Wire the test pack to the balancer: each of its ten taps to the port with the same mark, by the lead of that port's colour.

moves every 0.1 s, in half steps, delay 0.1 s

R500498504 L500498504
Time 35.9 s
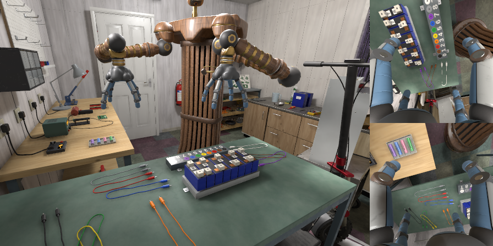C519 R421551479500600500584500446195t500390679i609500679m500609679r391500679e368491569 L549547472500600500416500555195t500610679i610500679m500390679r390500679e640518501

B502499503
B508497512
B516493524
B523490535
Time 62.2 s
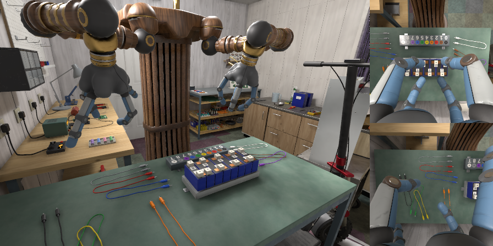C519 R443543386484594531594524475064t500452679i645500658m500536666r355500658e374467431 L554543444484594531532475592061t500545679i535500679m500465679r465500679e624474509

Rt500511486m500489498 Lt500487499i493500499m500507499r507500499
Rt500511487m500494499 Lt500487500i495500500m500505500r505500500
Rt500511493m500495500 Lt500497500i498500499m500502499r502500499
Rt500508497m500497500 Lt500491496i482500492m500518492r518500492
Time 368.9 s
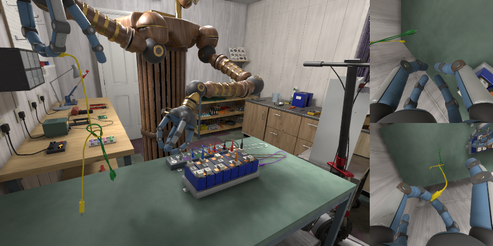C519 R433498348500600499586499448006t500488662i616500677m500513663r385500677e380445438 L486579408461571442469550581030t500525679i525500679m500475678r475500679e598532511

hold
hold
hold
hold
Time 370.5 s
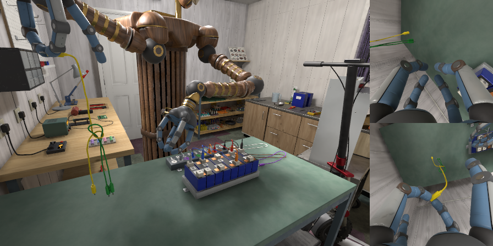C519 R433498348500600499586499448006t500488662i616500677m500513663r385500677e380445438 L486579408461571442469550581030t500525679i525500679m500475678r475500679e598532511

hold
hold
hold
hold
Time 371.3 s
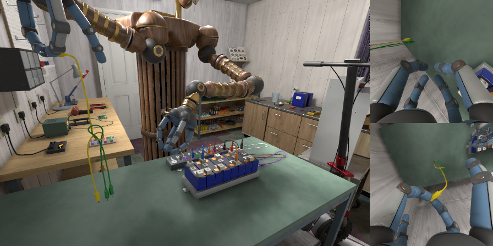C519 R433498348500600499586499448006t500488662i616500677m500513663r385500677e380445438 L486579408461571442469550581030t500525679i525500679m500475678r475500679e598532511

hold
hold
hold
hold
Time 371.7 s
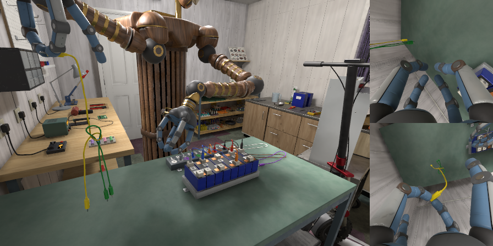C519 R433498348500600499586499448006t500488662i616500677m500513663r385500677e380445438 L486579408461571442469550581030t500525679i525500679m500475678r475500679e598532511

hold
hold
hold
hold
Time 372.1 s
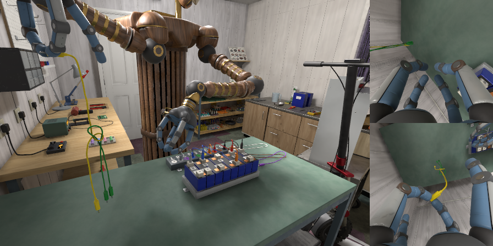C519 R433498348500600499586499448006t500488662i616500677m500513663r385500677e380445438 L486579408461571442469550581030t500525679i525500679m500475678r475500679e598532511

hold
hold
hold
hold
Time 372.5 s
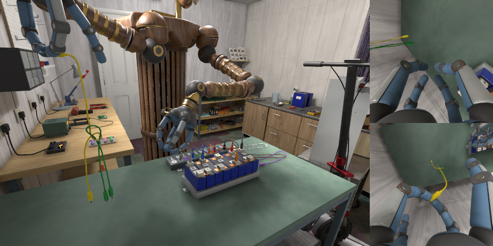C519 R433498348500600499586499448006t500488662i616500677m500513663r385500677e380445438 L486579408461571442469550581030t500525679i525500679m500475678r475500679e598532511

hold
hold
hold
hold
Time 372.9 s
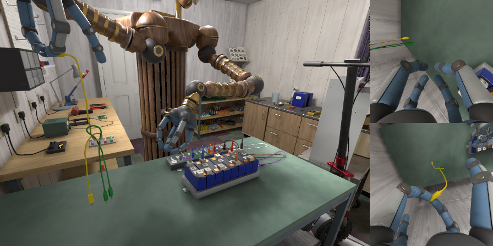C519 R433498348500600499586499448006t500488662i616500677m500513663r385500677e380445438 L486579408461571442469550581030t500525679i525500679m500475678r475500679e598532511

hold
hold
hold
hold
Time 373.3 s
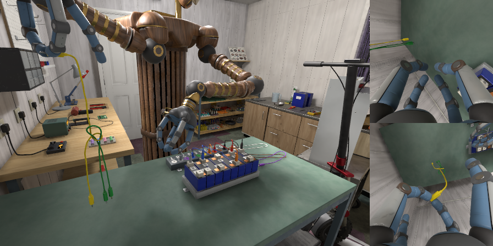C519 R433498348500600499586499448006t500488662i616500677m500513663r385500677e380445438 L486579408461571442469550581030t500525679i525500679m500475678r475500679e598532511

hold
hold
hold
hold
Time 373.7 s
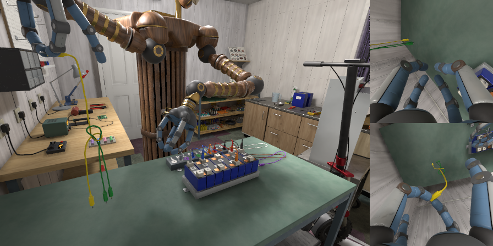C519 R433498348500600499586499448006t500488662i616500677m500513663r385500677e380445438 L486579408461571442469550581030t500525679i525500679m500475678r475500679e598532511

hold
hold
hold
hold
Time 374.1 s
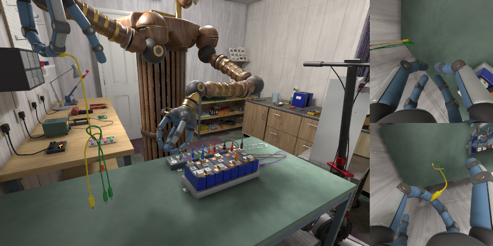C519 R433498348500600499586499448006t500488662i616500677m500513663r385500677e380445438 L486579408461571442469550581030t500525679i525500679m500475678r475500679e598532511

hold
hold
hold
hold
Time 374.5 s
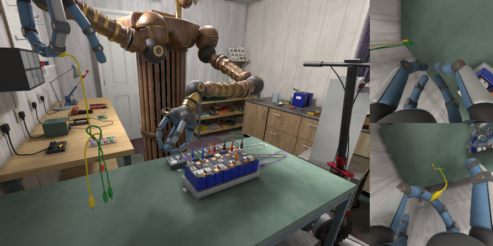C519 R433498348500600499586499448006t500488662i616500677m500513663r385500677e380445438 L486579408461571442469550581030t500525679i525500679m500475678r475500679e598532511

hold
hold
R500512504
R500594504e485548489
R498650504e477574485
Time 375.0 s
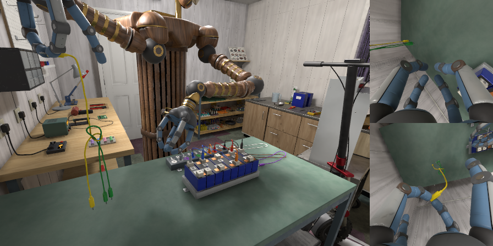C519 R433499348500600499586499448006t500488662i616500677m500513663r385500677e380445437 L486579408461571442469550581030t500525679i525500679m500475678r475500679e598532511

R498530502500500500500e498516492
R498390504e524450497 L498498502
R502464510e508490496
R505598512e485558487
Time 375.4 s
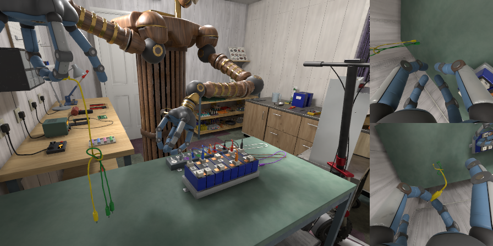C519 R433506347500600500585500448006t500488662i616500677m500513663r385500677e379448437 L485580407461571442469550581030t500525679i525500679m500475678r475500679e598531511

R498524502e500518490
R496394498e524452497
R500470504e510490494
R502600510e485556489
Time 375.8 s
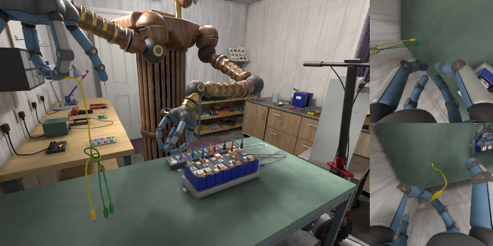C519 R433505347500600500585500448006t500488662i616500677m500513663r385500677e379448437 L486580408461571442469550581030t500525679i525500679m500475678r475500679e598531511

R500524504e500516492
R498376500e528444497
R502370508e528444497
R505448512
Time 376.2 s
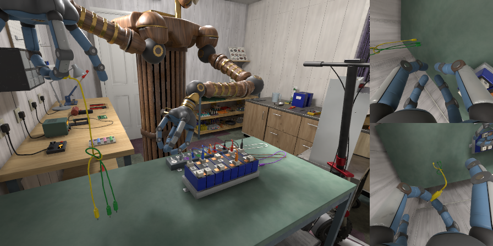C519 R433504347500600500585500448006t500488662i616500677m500513663r385500677e379447437 L486580407461571442469550581030t500525679i525500679m500475678r475500679e598532511

hold
hold
hold
hold
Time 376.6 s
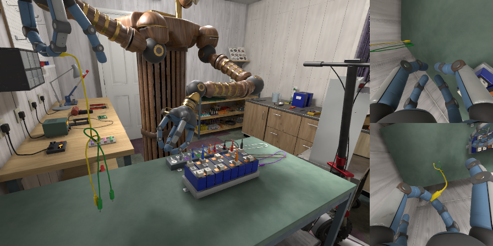C519 R433498348500600499585500448006t500488662i616500677m500513663r385500677e380445438 L486579408461571442469550581030t500525679i525500679m500475678r475500679e598532511

hold
hold
R502494508
hold
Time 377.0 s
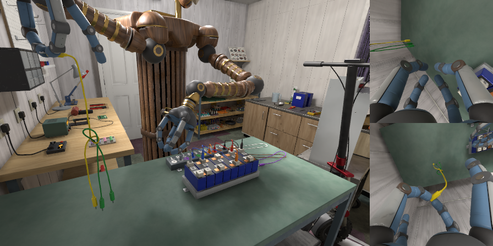C519 R433498348500600500585500448006t500488662i616500677m500513663r385500677e380444438 L486579408461571442469550581030t500525679i525500679m500475678r475500679e598532511

hold
hold
hold
hold
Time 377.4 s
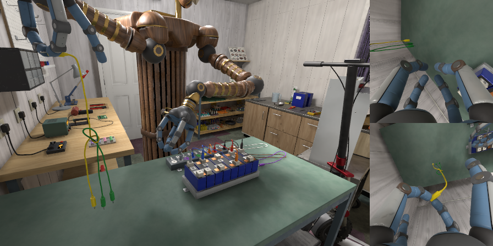C519 R433498348500600500585500448006t500488662i616500677m500513663r385500677e380444438 L486579408461571442469550581030t500525679i525500679m500475678r475500679e598532511

Rm498484488
hold
hold
hold
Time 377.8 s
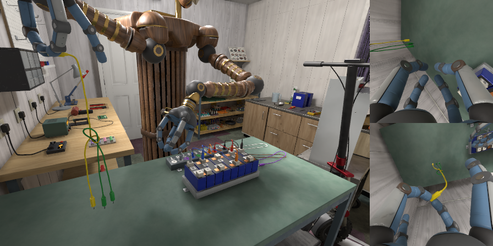C519 R433498348500600500585500448006t500488662i616500677m500513663r385500677e380444438 L486579408461571442469550581030t500525679i525500679m500475678r475500679e598532511

hold
hold
L483492489496498502500t500503500i503500500m500497500r497500500
L465486472492496504500t500508500i508500500m500492500r492500500
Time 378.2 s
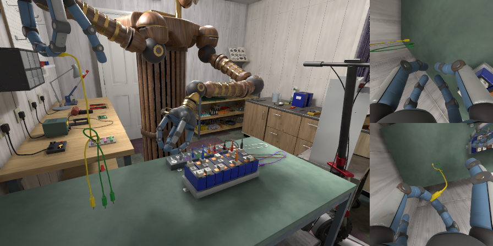C519 R433498348500600500585500448006t500488662i616500677m500513663r385500677e380444438 L486579408461571442469550581030t500525679i525500679m500475678r475500679e598532511

L448482460490494506500t500510500i510500500m500491500r491500500e449506472
L444478453488492507500t500507500e442502469
L442476451488492507500i504500500r496500500e437506471
L442478451486494507500e435508473
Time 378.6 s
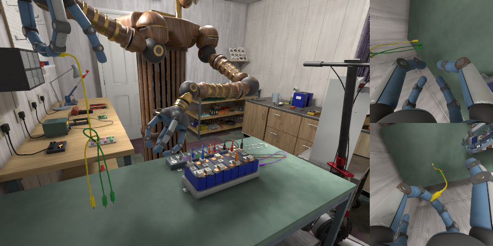C519 R433498348500600500585500448006t500488662i616500677m500513663r385500677e380444438 L476576399460566436464553577047t500534679i533500679m500467678r467500679e588533506

L444476451486494507500e435506475
L444476453486494507500e431506475
L442478453486494507500e429504477
L442478453486494509500e429502479
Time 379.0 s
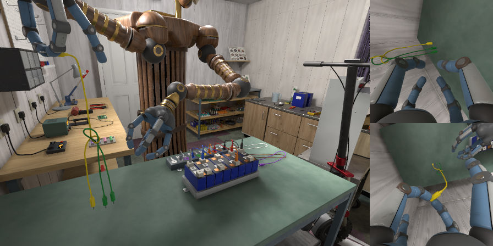C519 R433498348500600500585500448006t500488662i616500677m500513663r385500677e380444438 L464571386461558429458558570049t500535679i535500679m500466678r466500679e575534500

L450482456488494507500e433500483
L460486460490494504500e441496485
Rm500484488 L470490465
L478492467
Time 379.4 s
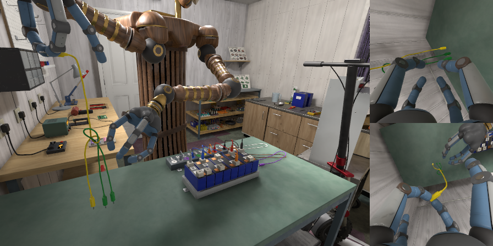C519 R433498348500600500585500448006t500488662i616500677m500513663r385500677e380444438 L452568375461551423453561564049t500535679i535500679m500466678r466500679e561533495

L482494467
L483496469
L485496475
L487496483
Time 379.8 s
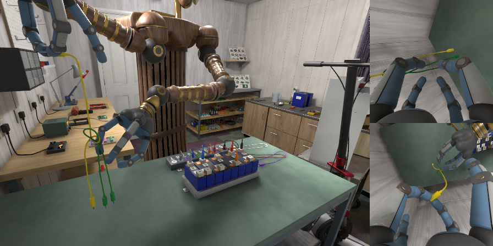C519 R434498348500600500585500448006t500488662i616500677m500513663r385500677e380444438 L448567367462550422452561563049t500535679i535500679m500466678r465500679e553530492

L489496486
L491496486
L491498486e470480491
L493498486
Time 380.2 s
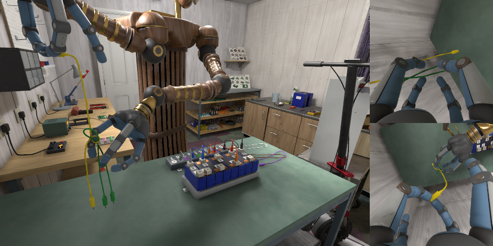C519 R433498348500600500585500448006t500488662i616500677m500513663r385500677e380444438 L446567362461550422452561563049t500535679i535500679m500466678r465500679e547528491

L494496494
hold
hold
hold
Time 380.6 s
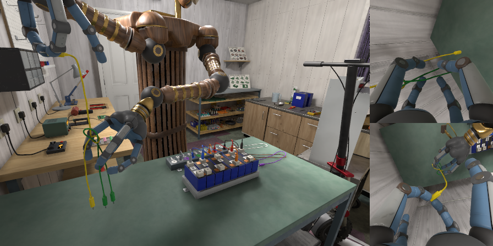C519 R433498348500600500585500448006t500488662i616500677m500513663r385500677e380444438 L444567360462550422452561563049t500535679i535500679m500466678r465500679e545526490

hold
hold
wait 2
L500500506
hold
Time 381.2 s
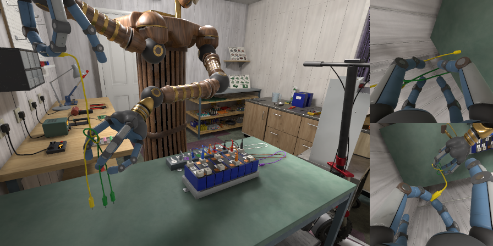C519 R433498348500600500585500448006t500488662i616500677m500513663r385500677e380444438 L444567360462550422452562563049t500535679i535500679m500466678r465500679e545526490

hold
L500496504
Lt500495500i495500500m500504500r505500500
hold
Lt500495500m500504500r505500500
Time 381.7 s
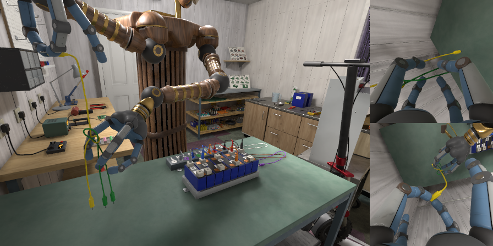C519 R433498348500600500585500448006t500488662i616500677m500513663r385500677e380444438 L445567360462550422452562563048t500534679i534500679m500466678r466500679e545526490

Lt500495500i495500500m500504500r505500500
Lt500495500i495500500m500504500r505500500
Lt500495500i495500500m500504500r505500500
Lt500495500i495500500m500505500r505500500
